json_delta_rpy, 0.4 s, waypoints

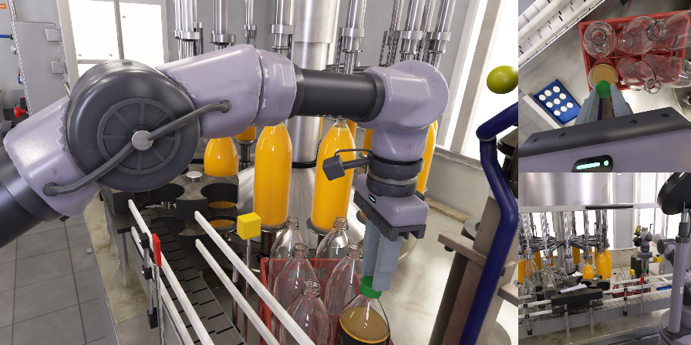R 647 -57 299, 3 -1 -100, 34 94 0, 25. Camera 259 -340 636, 49 79 -38, 86 -51 4

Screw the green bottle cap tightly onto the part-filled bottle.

{"arm": {"position": {"x": -24.1, "y": 2.7, "z": 38.7}, "rotation": {"roll": 0.1, "pitch": 0.5, "yaw": -0.3}, "grip": 0.51}}
